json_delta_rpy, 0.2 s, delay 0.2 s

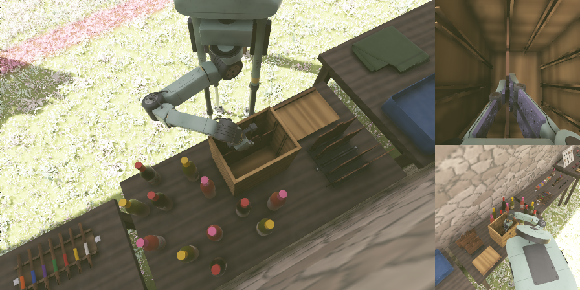R 551 122 908, -23 34 -91, 83 56 0, 3. Base. Camera 960 98 1860, -38 -10 -92, -12 99 -6

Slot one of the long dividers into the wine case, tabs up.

{"arm": {"grip": 0.20}}
